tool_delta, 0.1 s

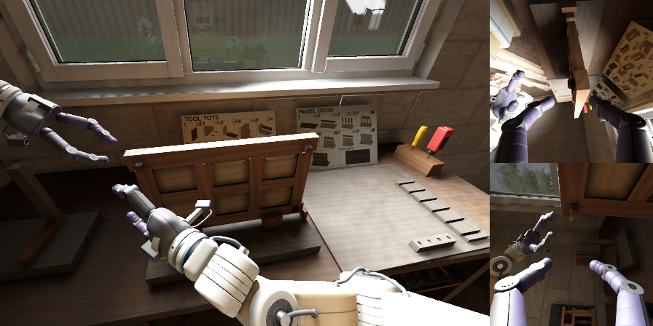R -218 282 272, -83 -2 55, 0 100 3, 54, tips 0 -36 146, 0 35 146. L -294 223 376, 69 70 20, -21 -7 98, 50, tips 0 34 146, 0 -33 147. Base. Head -12 34. Camera 607, 0 57 82, 100 0 0

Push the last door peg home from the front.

R499500500500500500501t500500500i500500500 L487458485500500500501t500500500i500500500 B500500500
